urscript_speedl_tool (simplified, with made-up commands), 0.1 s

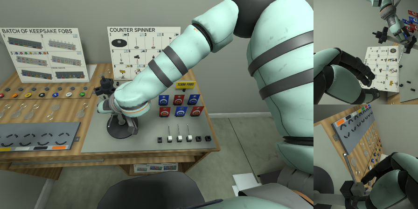R -158 385 259, -5 90 43, -100 -6 2, 14, tips 13 21 104, 13 58 105, 5 36 61. L -411 240 151, 10 80 59, -78 43 -45, 14, tips 12 -26 105, 20 -53 106, 6 -53 105. Base. Head -10 48. Camera 551, 1 79 61, 100 -2 0

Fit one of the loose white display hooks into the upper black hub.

right: speedl(in_tool([0.000, -0.005, -0.100, 0.03, 0.00, 0.04]), a=5)
right: rq_move(212)
right: set_thumb([0.000, 0.000, 0.000])
right: set_index([0.000, 0.000, 0.000])
right: set_middle([0.000, 0.000, 0.000])
left: speedl(in_tool([-0.002, -0.001, 0.003, 0.00, 0.00, 0.00]), a=5)
left: rq_move(209)
left: set_thumb([0.000, 0.000, 0.000])
left: set_index([0.000, 0.000, 0.000])
left: set_middle([0.000, 0.000, 0.000])
set_base([0.000, 0.000, 0.00])
set_head([0.00, 0.00])
